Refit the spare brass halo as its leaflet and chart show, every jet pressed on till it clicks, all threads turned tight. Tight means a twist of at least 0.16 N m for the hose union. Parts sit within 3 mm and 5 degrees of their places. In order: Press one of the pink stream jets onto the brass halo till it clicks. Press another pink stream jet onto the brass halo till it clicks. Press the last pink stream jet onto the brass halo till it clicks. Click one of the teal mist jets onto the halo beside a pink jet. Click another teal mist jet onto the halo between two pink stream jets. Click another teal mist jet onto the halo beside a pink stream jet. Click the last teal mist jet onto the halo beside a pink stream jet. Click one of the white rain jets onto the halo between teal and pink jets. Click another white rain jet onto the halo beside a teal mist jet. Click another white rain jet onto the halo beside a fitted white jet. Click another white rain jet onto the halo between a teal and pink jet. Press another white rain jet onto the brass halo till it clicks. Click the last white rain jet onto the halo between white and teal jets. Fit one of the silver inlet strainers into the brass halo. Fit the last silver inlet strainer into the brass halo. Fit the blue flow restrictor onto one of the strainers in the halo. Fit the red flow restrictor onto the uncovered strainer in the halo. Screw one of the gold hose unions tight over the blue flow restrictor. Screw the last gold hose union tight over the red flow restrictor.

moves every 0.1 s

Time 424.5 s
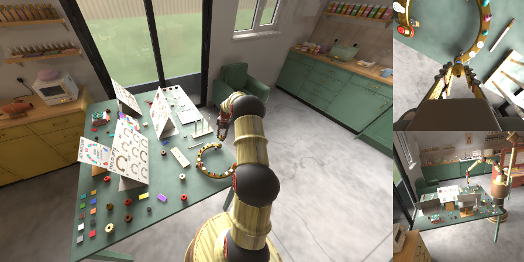C546 R545704424499600500415500553032e540574336

R500510499
R497507498
R498503498
hold
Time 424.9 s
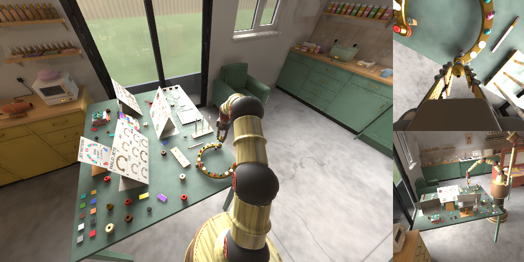C546 R545707424500600500415500553032e541576338

hold
R500498499500501500500
hold
hold
hold
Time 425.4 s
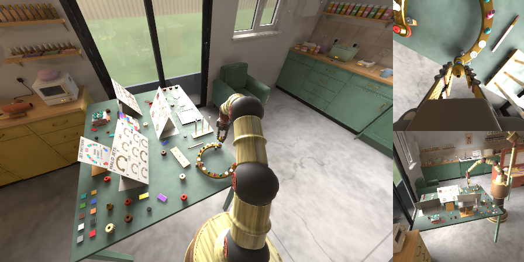C546 R545707424500600500415500553032e541576338

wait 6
R498498498
hold
hold
hold
hold
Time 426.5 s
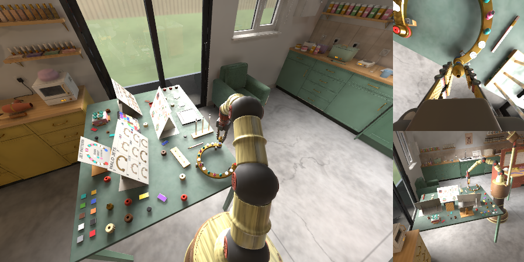C546 R545707424500600500415500553032e540576338

hold
hold
R499507498
R499515498
R499517498
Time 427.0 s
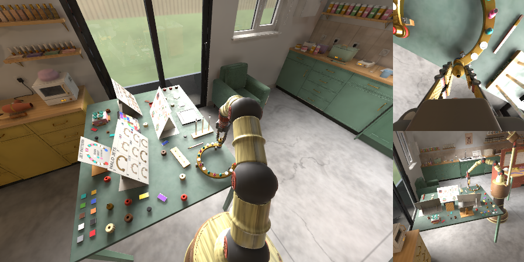C546 R545712424500600500415500553032e540578340

R500511499
R500507498
R500505498
R500504498
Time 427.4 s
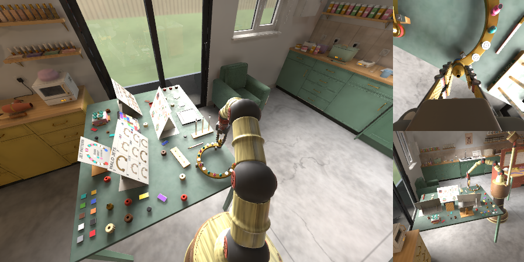C546 R545716424500600500415500553032e541580341

R499503498
R499501499
hold
hold
hold
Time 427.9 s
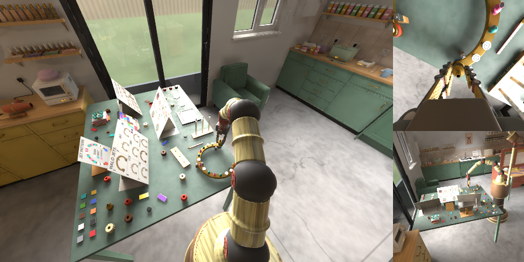C546 R545717424500600500415500553032e541581341

R500500498
R499503498
R499504498
R499503499
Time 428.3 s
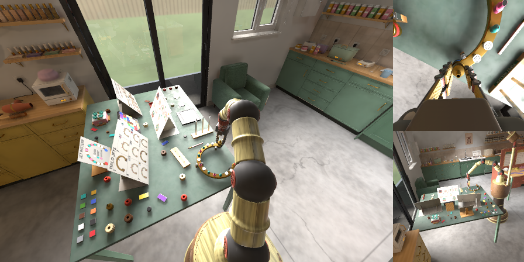C546 R545718424500600500415500553032e540582342

hold
hold
R499501498500521500500
R499501498500543501500
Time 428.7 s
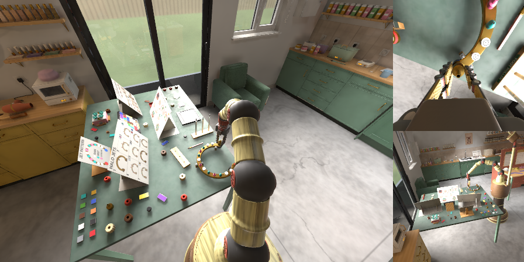C546 R545718424500600500427500569032e540582342

R499501498500553501500
R499501498500554501500
R499501498500555501500
R499501498500555501500
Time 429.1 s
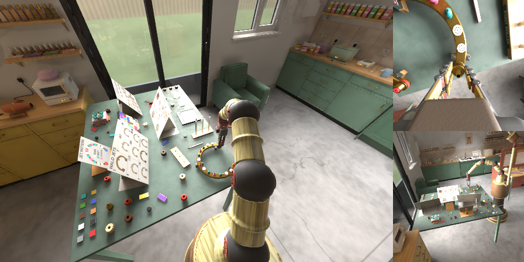C546 R545718424500600500497500600032e540582342

R499501498500555501500
R499501498500555501500
R499501497500555501500
R498501497500554501500
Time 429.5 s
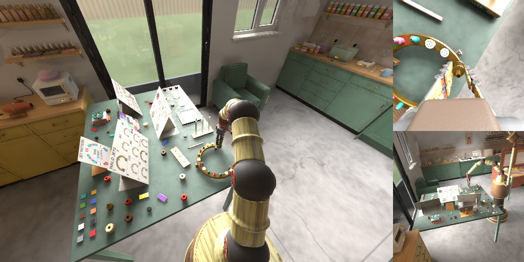C546 R545719424500600500568500573032e540583342

R498501497500554501500
R498501497500555501500
R498501497501555501500
R498500497501554501500
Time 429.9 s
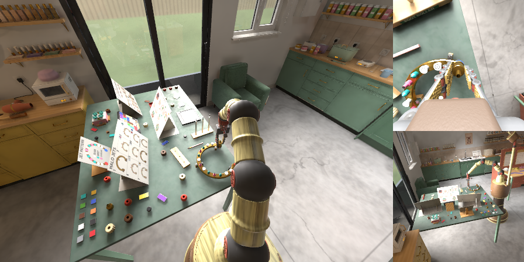C546 R545719424500600500600500504032e540582342

R498500497500554501500
R498500497500555501500
R498500498500555501500
R498500498500555501500
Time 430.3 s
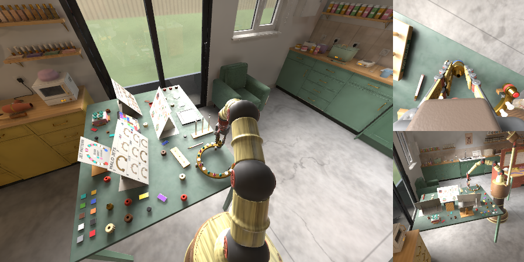C546 R545719424501600500573499432032e540583342

R498500498501554501500
R498500498501554501500
R497500498501555501500
R498500498501555501500
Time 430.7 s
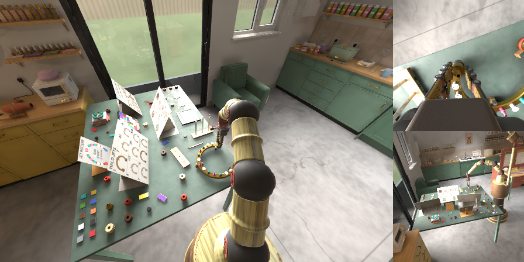C546 R545719424501600499504499400032e540583343

R498500498502555501500
R498500498502554501500
R498500498502554501500
R498500498502555500500
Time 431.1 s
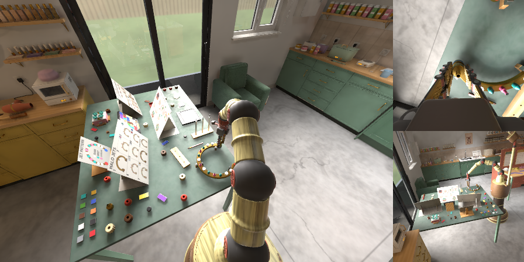C546 R545719424500600499433499426032e540583343

R498500499501555500500
R498500499501551500500
R498500499501533500500
hold
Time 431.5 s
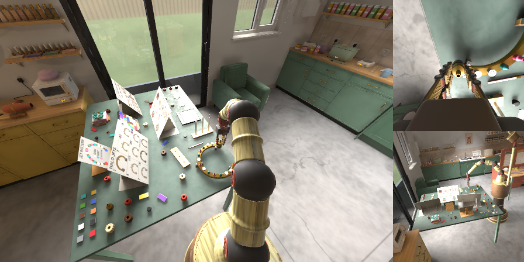C546 R545719424500600499403499475032e541583343

hold
hold
R498500499501501500511
hold
hold
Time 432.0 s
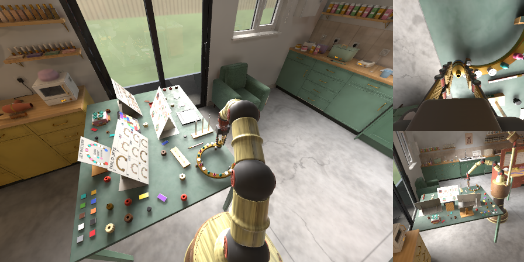C546 R545719424500600499403499476032e540583343

hold
hold
hold
R500498498
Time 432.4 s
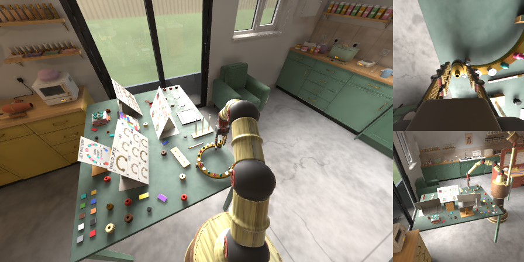C546 R544719424500600500403500476043e541583342

hold
R500498498501488500500
R500498498500466499500
R499498499500450499500
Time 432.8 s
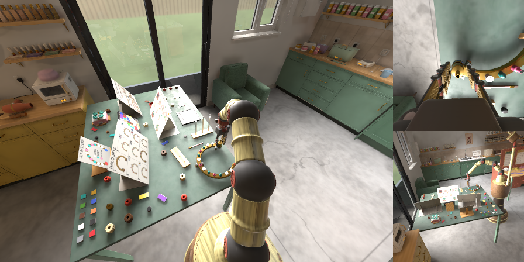C546 R545719424500600500410500456043e541583342

R499498499500445500500
R500499499500444500500
R500498498500444500500
R500498498500444500500
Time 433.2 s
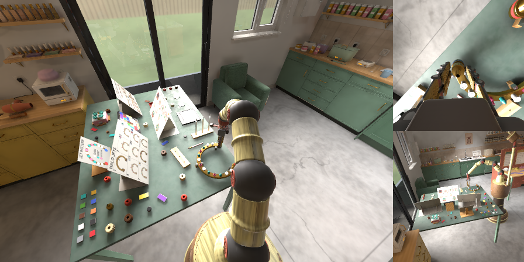C546 R544719424500600500480500402043e541583342

R500498499500444499500
R500498499500445499500
R499498499500445500500
R499498498500444500500
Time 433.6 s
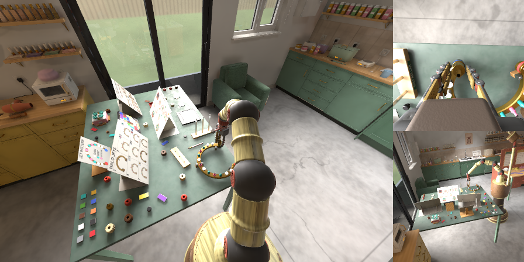C546 R545719424500600500557500418043e541583342

R500498498500444500500
R500498499500444500500
R500498499500444500500
R499499499500444499500
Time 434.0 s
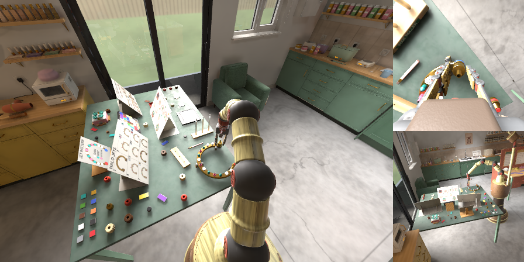C546 R545719424500600500599500485043e541583342

R499498498501445499500
R499498498500445500500
R500498499500444500500
R500498499500444500500
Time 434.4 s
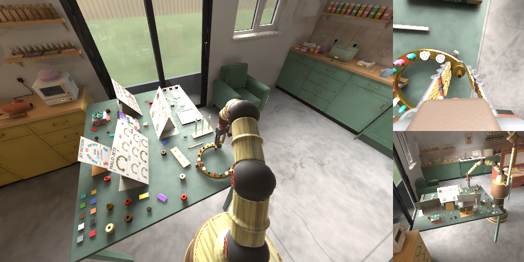C546 R545719424500600500579500561043e541583342

R500498499500444499500
R499498499500444499500
R499498498500444500500
R499498498500445500500
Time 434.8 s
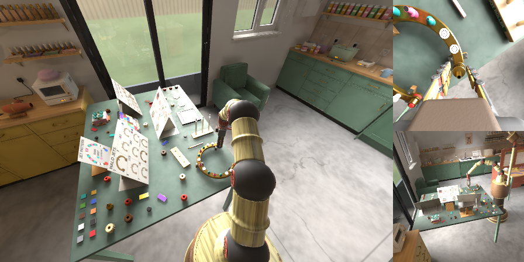C546 R545719424500600499510501599043e541583342

R500498499501445500500
R500498499501444500500
R500498498500444500500
R499498498500444499500
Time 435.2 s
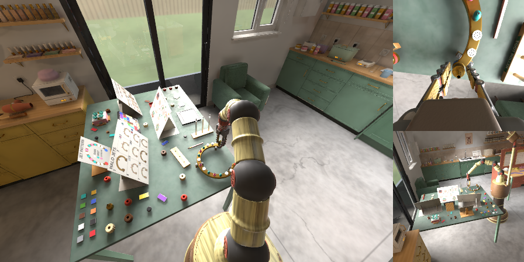C546 R545719424500600500435500576043e541583342

R499498499500444499500
R499498499500457500500
R500498499500478500500
hold
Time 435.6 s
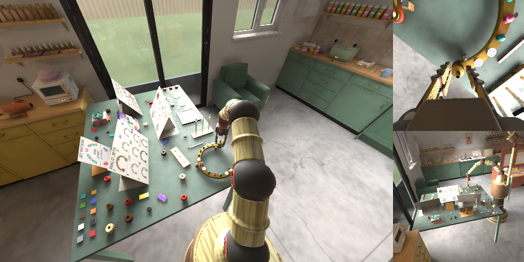C546 R545719424500600500406500535043e541583342

hold
R499498498501501500460
R499498498501501500460
R500498499500500500460
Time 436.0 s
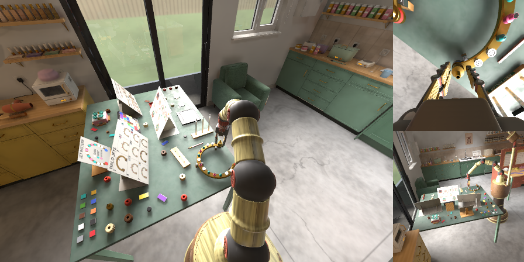C546 R544719424500600500407500536042e541582342

hold
R500498499500500500460
hold
hold
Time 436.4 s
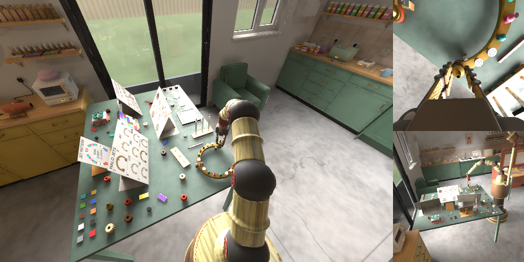C546 R545719424500600500407500536032e541583342

hold
hold
hold
R499498498500512500500
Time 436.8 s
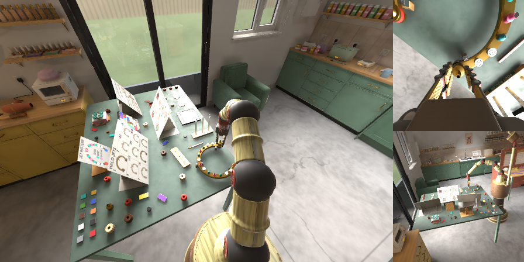C546 R545719424500600500407500537032e541583342

R499498498500534500500
R499498498500550500500
R499498498500555501500
R499498498500556501500
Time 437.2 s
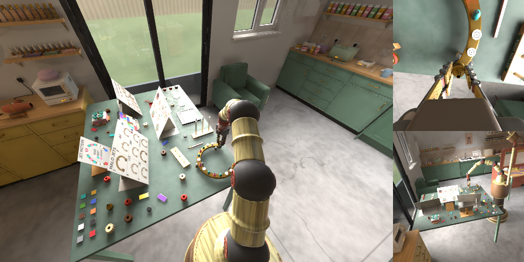C546 R545719424500600500444500583032e540583342

R499498498500557501500
R499498498500557501500
R499498498500557501500
R499498498500557501500
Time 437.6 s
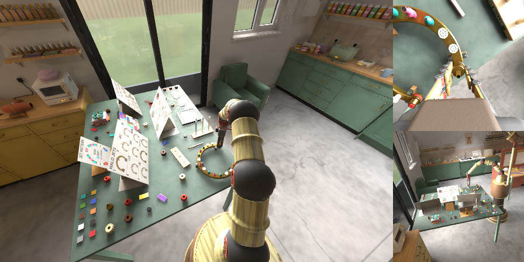C546 R545719424500600500522500598032e540583342

R499498498501556501500
R499498497501556501500
R498498497500557501500
R498498497500557501500
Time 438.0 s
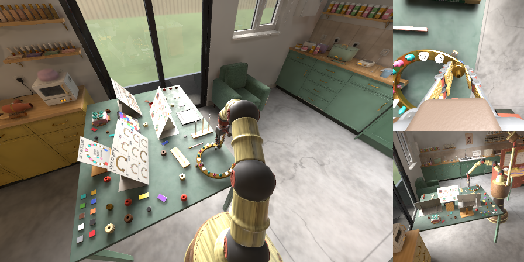C546 R545720424500600500591500542032e540583342

R498498497500557501500
R498498497500556501500
R498498497500556501500
R498498497500557501500
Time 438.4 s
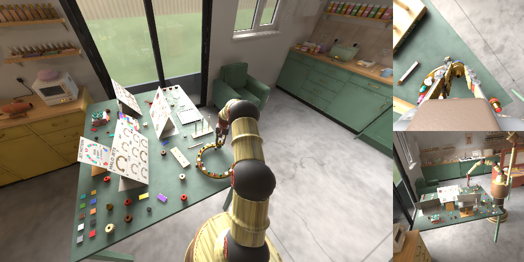C546 R545720424501600500593499464032e540583342

R498498498501557501500
R498498498501557501500
R498498498501556501500
R498498498501556501500
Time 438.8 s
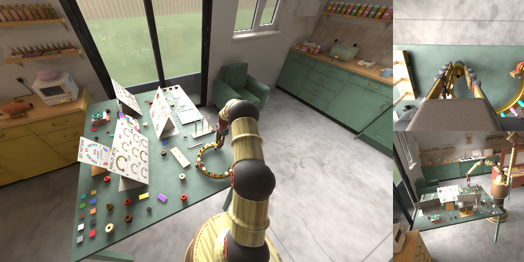C546 R545720424501600499538499407032e540583342

R498498498501557501500
R498498498501557501500
R498498498501557501500
R498498498502556501500
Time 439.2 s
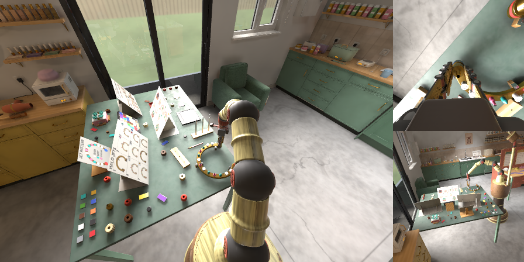C546 R545720424500600499458499409032e540583343

R498498498502556501500
R498498499501557500500
R498498499501557500500
R498498499501544500500
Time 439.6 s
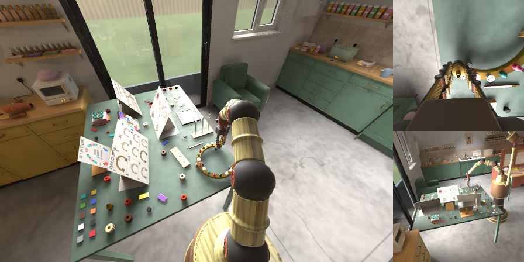C546 R545720424500600499406499466032e540583343

R498498499501523500500
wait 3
R498498499501500500511
hold
hold
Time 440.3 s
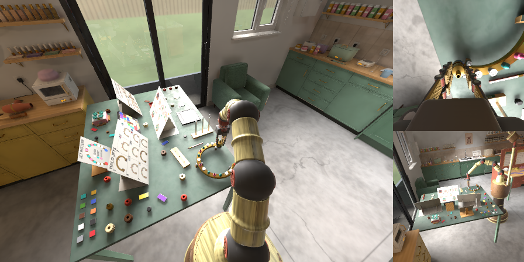C546 R544720424500600499403499477032e540583343

hold
hold
hold
hold
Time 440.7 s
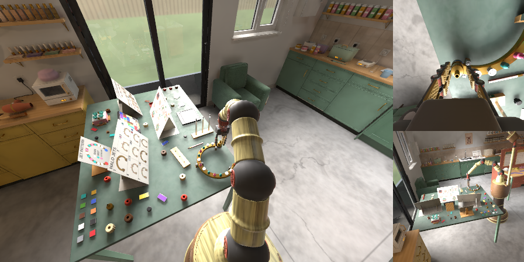C546 R544720424500600500403500477043e541583343

R501498498
R500498498500488500500
R500498499500466499500
R499498499500450499500
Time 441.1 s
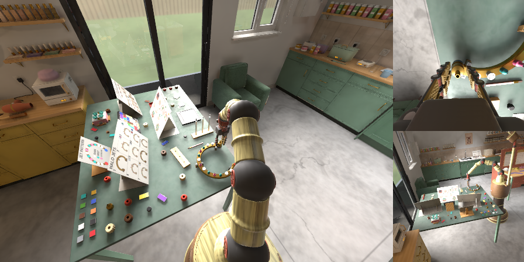C546 R545720424500600500410500457043e541583343

R499498499500445500500
R500498498500444500500
R500498498500444500500
R500498498500444500500
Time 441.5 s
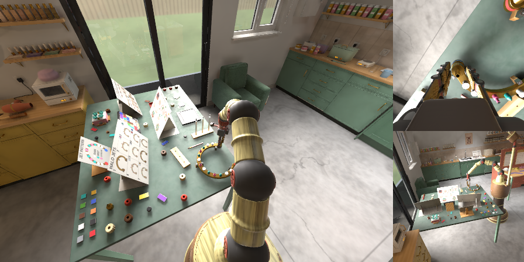C546 R545720424500600500459500409043e541583342

R499498499500444500500
R500498499501444500500
R500498499501444499500
R500498498500445499500
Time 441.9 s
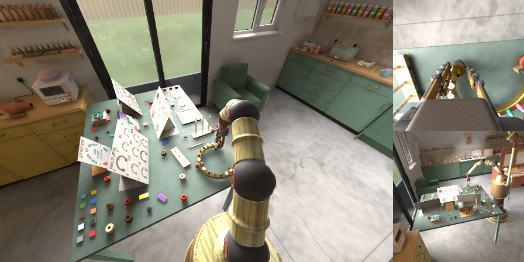C546 R545720424500600500548500412043e541583342

R499498499500444499500
R499498499500444500500
R500498499500444500500
R500498499500444499500
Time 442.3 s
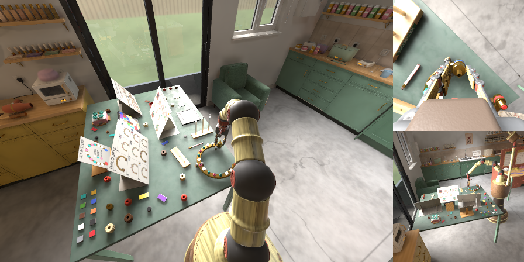C546 R545720424500600500597500474043e541583342

R500498499500444499500
R499498498500444500500
R499498498500444500500
R500498498500444499500
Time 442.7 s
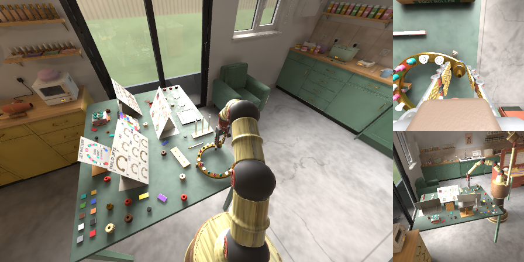C546 R545720424500600500585500553043e541583342

R500498499500444499500
R499498499500445500500
R499498499500445500500
R500498499500444500500
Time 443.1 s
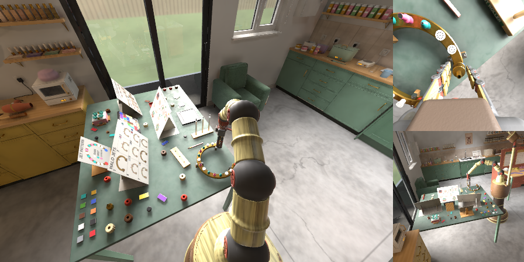C546 R545720424500600500521500598043e541583343

R500498499501444500500
R500498498501444500500
R499498498500444499500
R499498499500444499500
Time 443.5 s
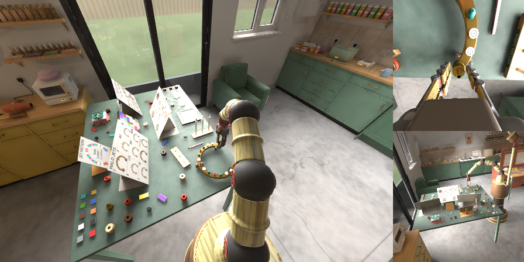C546 R545720424500600500443500582043e541583343

R499498499500444500500
R500498498500456500500
R500498498500478500500
hold
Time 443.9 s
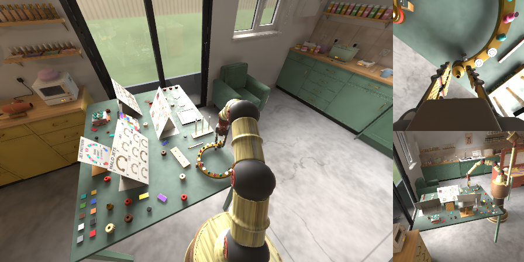C546 R545720424500600500406500535043e541583342

hold
R499498499501500500460
R500498499501500500460
R500498499500500500460
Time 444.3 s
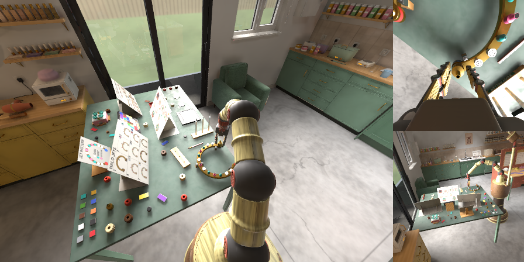C546 R545720424500600500406500535043e541583342

hold
hold
R499498498500500500460
hold
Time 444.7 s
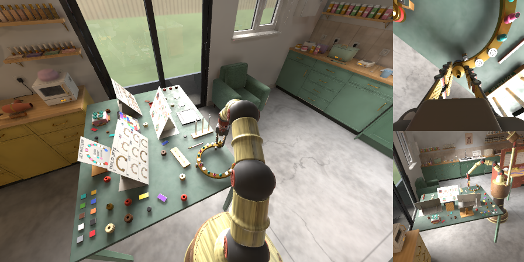C546 R545720424500600500406500535032e541583342

hold
hold
hold
R499498498500512500500
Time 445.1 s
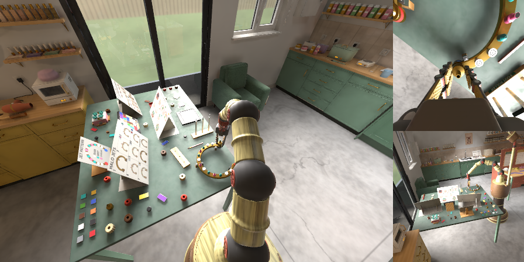C546 R545720424500600500407500536032e541583342

R499498498500534500500
R499498498500550500500
R499498498500556500500
R499498498500557500500
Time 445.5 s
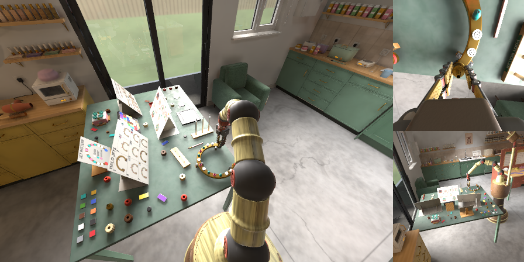C546 R545720424500600500443500582032e541583342

R499498498500557500500
R499498498500556500500
R499498498500556500500
R499498498500557501500
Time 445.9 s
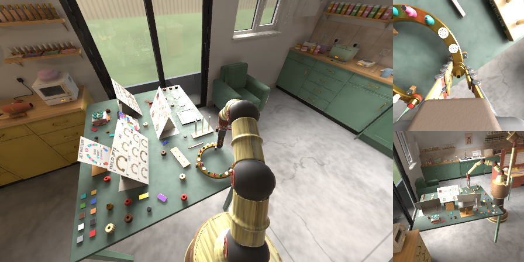C546 R545720424500600500521500598032e540583342

R499498498501557501500
R498498497501557500500
R498498497500557500500
R498498497500556501500
